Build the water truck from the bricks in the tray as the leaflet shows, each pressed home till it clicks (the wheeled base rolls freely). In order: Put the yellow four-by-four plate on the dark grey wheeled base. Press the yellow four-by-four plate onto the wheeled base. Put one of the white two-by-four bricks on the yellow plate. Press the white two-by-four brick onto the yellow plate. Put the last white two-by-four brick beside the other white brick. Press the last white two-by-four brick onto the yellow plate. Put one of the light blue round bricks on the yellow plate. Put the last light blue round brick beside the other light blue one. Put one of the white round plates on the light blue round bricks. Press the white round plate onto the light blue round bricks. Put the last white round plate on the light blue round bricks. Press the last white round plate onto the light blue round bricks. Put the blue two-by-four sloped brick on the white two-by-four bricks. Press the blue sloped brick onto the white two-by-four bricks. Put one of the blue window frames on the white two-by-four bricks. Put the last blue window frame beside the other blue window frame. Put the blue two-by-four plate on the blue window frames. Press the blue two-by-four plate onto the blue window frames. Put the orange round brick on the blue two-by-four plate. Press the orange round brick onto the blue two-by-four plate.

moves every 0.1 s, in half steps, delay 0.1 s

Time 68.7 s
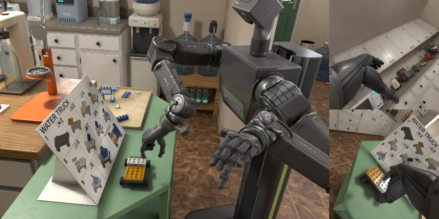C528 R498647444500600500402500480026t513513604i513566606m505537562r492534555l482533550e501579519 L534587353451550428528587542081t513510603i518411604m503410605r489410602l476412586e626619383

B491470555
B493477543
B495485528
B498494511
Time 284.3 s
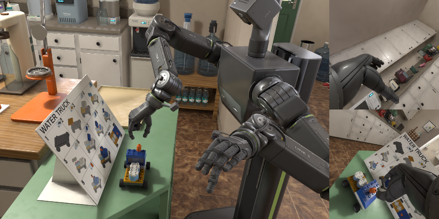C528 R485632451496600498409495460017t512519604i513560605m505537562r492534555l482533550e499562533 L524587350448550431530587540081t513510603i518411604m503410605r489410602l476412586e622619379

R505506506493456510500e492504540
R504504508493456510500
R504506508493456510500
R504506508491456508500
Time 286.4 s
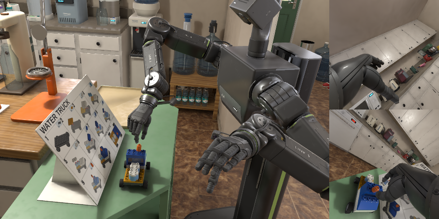C528 R486636452490597479457476413017t512519604i513561605m505537562r492534555l482533550e496568551 L524587350448550431530587540081t513510603i518411604m503410605r489410602l476412586e622619379

R500526497
R501524498
R500518500
R500512500
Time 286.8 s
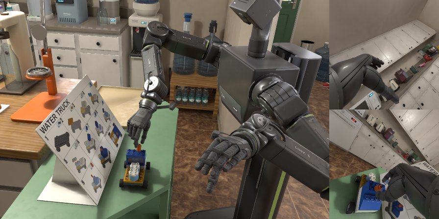C528 R485640451490597479457476413017t512519604i513561605m505537562r492534555l482533550e495572550 L524587350448550431530587540081t513510603i518411604m503410605r489410602l476412586e622619379

hold
hold
R500500503498500499500
Rt500503500i499498500
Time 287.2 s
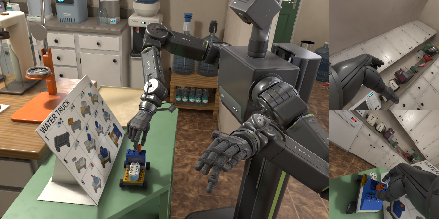C528 R485641451490597479457476413017t512519604i513561605m505537562r492534555l482533550e494574550 L524587350448550431530587540081t513510603i518411604m503410605r489410602l476412586e622619379

Rt500505500i499496500
hold
R503500502t500504500i500496500
Rt500503500i500496500
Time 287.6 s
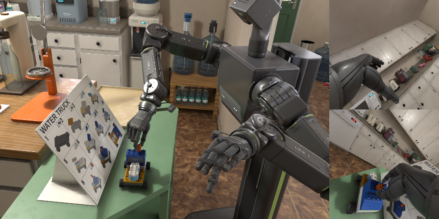C528 R485641451491597478457476413012t513522604i512558605m505536562r492534555l482533550e494574550 L524587350448550431530587540081t513510603i518411604m503410605r489410602l476412586e622619379

Rt500503500i500496500
Rt500503500i501496500
Rt500503500i501495500
Rt500503500
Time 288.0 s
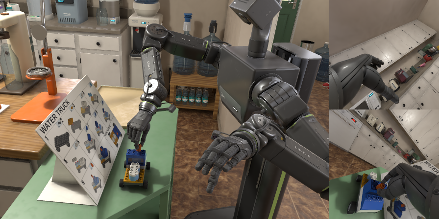C528 R485642451491597478457476413007t513526604i513554605m505536562r492534555l482533550e494574550 L524587350448550431530587540081t513510603i518411604m503410605r489410602l476412586e622619379

Rt500499500i500499500
Rt500501499i500499499m500500499r500500499
Rl500500499
Rt500503499i500498499m500500498
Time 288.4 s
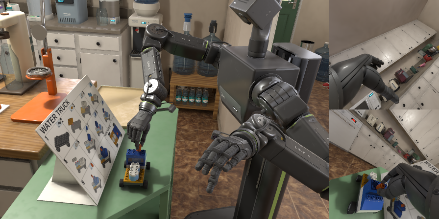C528 R485642451491597478457476413006t513526604i513552605m505537562r492534555l482533550e494574550 L524587350448550431530587540081t513510603i518411604m503410605r489410602l476412586e622619379

Rt500503500r500500499
hold
hold
Rl501500499
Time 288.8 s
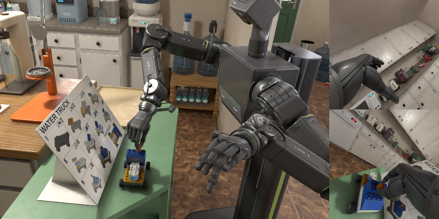C528 R485642451491597478457476413005t513527604i513552605m505537561r492534554l482533549e494574550 L524587350448550431530587540081t513510603i518411604m503410605r489410602l476412586e622619379

hold
hold
Rt501506499i501494499r500500499
Rt501511497i501489497m500500498r500500498l500500498
R502498501507500498500t501514496i502486496m500500497
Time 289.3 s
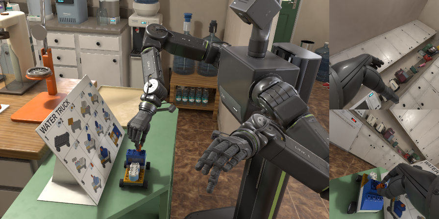C528 R485642451491597478457476413005t513527604i513552605m505537560r492534554l482533548e494574550 L524587350448550431530587540081t513510603i518411604m503410605r489410602l476412586e622619379

R500498500514500495500t501513495r500500498
R500500497518500493500t501514495m500500497r500500498l500500498
R500498497520500493500r500500498
R498498496522500491500m500500497r500500498l500501498
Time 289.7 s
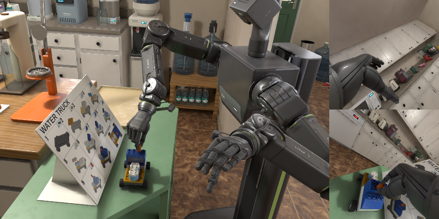C528 R485642451493599485457483411003t513528604i513551605m505537557r492534551l482533546e495570547 L524587350448550431530587540081t513510603i518411604m503410605r489410602l476412586e622619379

R498498496522502491500
R498498496522502491500m500500498r500501498l500501498e518468453
R500500497520502493500
R501502498515500494500
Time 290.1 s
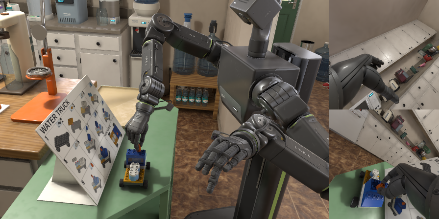C528 R485642450498600497456496410003t512528604i513551605m505537554r492534549l482534544e498562539 L524587350448550431530587540081t513510603i518411604m503410605r489410602l476412586e622619379

R502504501t502513496m500501499r500501499l500501499e496510492
Re490520503
R500506503
hold
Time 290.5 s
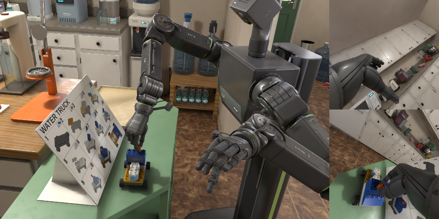C528 R485642450500600502456502410004t513528604i513551605m505538553r492535548l482535543e499562537 L524587350448550431530587540081t513510603i518411604m503410605r489410602l476412586e622619379

hold
hold
hold
hold
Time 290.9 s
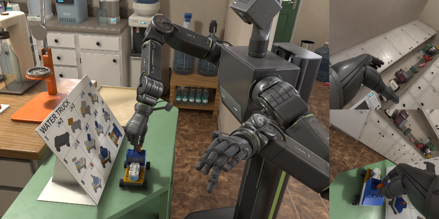C528 R485642450500600502456502410004t513528604i513551605m505538553r492535547l482535542e498563537 L524587350448550431530587540081t513510603i518411604m503410605r489410602l476412586e622619379

R502504504
Re496510502
R502502504
R502500504t501510497i502490497e494516505
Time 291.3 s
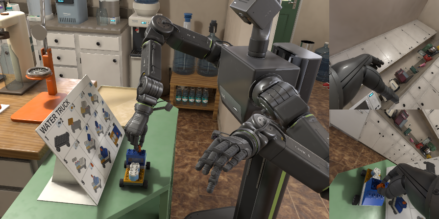C528 R485642450500600502456502410004t513528604i513551605m505538553r492535547l482535542e498564537 L524587350448550431530587540081t513510603i518411604m503410605r489410602l476412586e622619379

Rt500503499i500496499e494516505
R502500501t500499500i500501500
Rt500499500
Rt500498500i500502500
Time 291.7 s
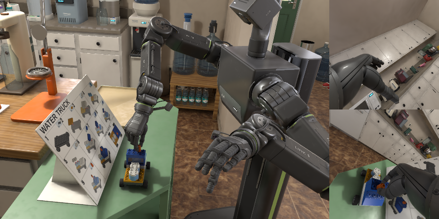C528 R485642450500600502456502410006t513527604i513552606m505538553r492535547l482535542e497565538 L524587350448550431530587540081t513510603i518411604m503410605r489410602l476412586e622619379

Rt500498500i500502500
Rt500494500i499506500m500500501r500500501l500499501
Rm500501503r500500503
Ri500504500m500499506r500499503l500498504
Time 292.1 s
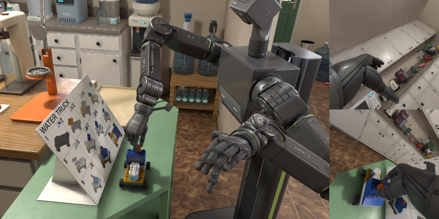C528 R485642450500600502456502410012t512523604i513556606m505538554r492535548l482535543e497566538 L524587350448550431530587540081t513510603i518411604m503410605r489410602l476412586e622619379

Rm500499503r500499506l500499503
R502496504m500498504l501499505
R502490504m500499503
R503480502l501499503e498504509
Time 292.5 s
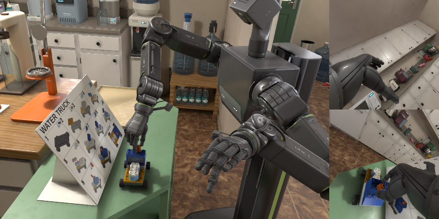C528 R485642450500600502456502410015t512520604i513559606m506536559r492534554l482533547e497566538 L524587350448550431530587540081t513510603i518411604m503410605r489410602l476412586e622619379

R503466502m500500502r500500501e496506515
R503456502m500500502l500500501e498500516
R500456503
R500462503m500501501
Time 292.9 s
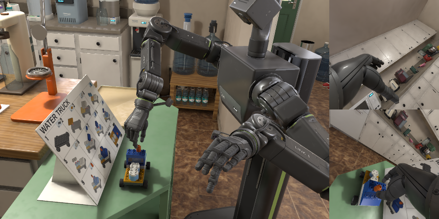C528 R485637450500600502456502410015t512520604i513559606m506536562r492534555l482533550e497566540 L524587350448550431530587540081t513510603i518411604m503410605r489410602l476412586e622619379

R502474501
R502484501
hold
hold
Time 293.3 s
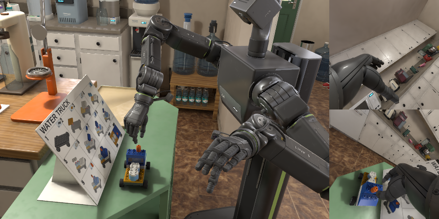C528 R485633450500600502456502410015t512520604i513559606m506537562r492534555l482533550e497564542 L524587350448550431530587540081t513510603i518411604m503410605r489410602l476412586e622619379

hold
R502482504t500497500i500502500
R502466504t500492500i500508500
R502452504492504504500t500486500i500513500
R502444507483510509500t500483500i500517500
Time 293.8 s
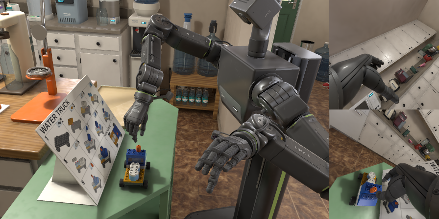C528 R485632450500600502456502410017t512519604i513560606m506537562r492534555l482533550e498563542 L524587350448550431530587540081t513510603i518411604m503410605r489410602l476412586e622619379

R499438514473516515500t500481500i500518500
R499436522465520519500t500482499i500517498
R494438531463520522500t500487499i500511498
R491442538462522524500
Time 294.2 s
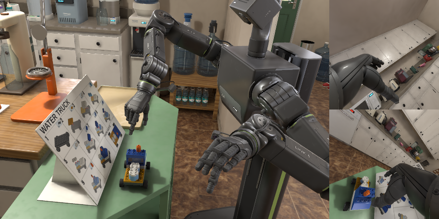C528 R484622451493599490450488414052t512496605i513584605m506537562r492534555l482533550e499559548 L524587350448550431530587540081t513510603i518411604m503410605r489410602l476412586e622619379

R487444543462522524500
R484448548462522526500e500528573
R481456554464522528500e500536568
R479460557465522529500
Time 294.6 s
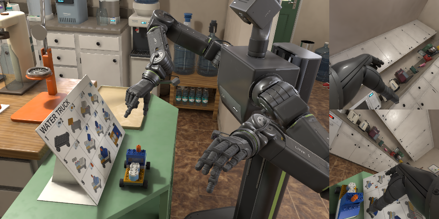C528 R482613457478593472443464426061t512490603i513589604m506537562r492534555l482533550e499562560 L524587350448550431530587540081t513510603i518411604m503410605r489410602l476412586e622619379

R479466560465522529500
R478470561466524532500
R478474561467524533500
R478476561469524534500e502554550
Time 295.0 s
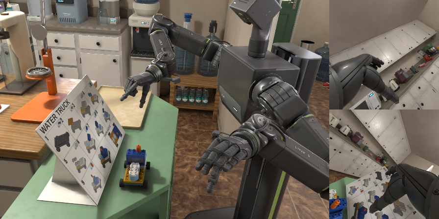C528 R478607464462584460442445439061t512490603i513589604m506537562r492534555l482533550e499569571 L524587350448550431530587540081t513510603i518411604m503410605r489410602l476412586e622619379

R479478557473520532500e506544542
R481482551477518527500
R484486541483514522500
R488490531487512517500
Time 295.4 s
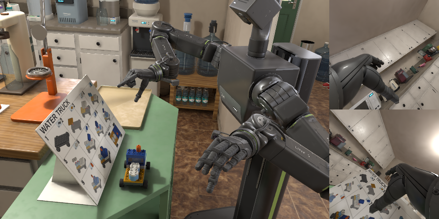C528 R474602474441566453449425459061t512489603i513589604m506537562r492534555l482533550e500576578 L524587350448550431530587540081t513510603i518411604m503410605r489410602l476412586e622619379

R491494521490508513500
R495496514494506508500
hold
hold
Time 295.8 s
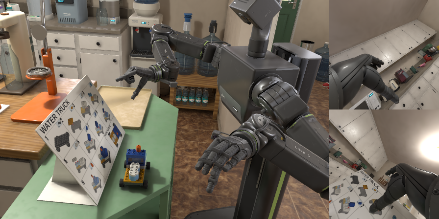C528 R472601477434558453453419466061t512489603i513589604m506537562r492534555l482533550e501580580 L524587350448550431530587540081t513510603i518411604m503410605r489410602l476412586e622619379

R502500504
hold
hold
hold
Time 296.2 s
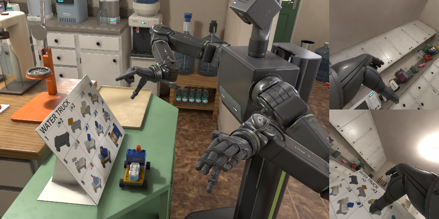C528 R471600478433557453453418467061t512489603i513589604m506537562r492534555l482533550e501580580 L524587350448550431530587540081t513510603i518411604m503410605r489410602l476412586e622619379

hold
hold
hold
hold
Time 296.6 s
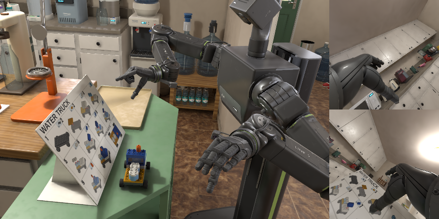C528 R471601478433557453453418467061t512489603i513589604m506537562r492534555l482533550e501580580 L524587350448550431530587540081t513510603i518411604m503410605r489410602l476412586e622619379

done
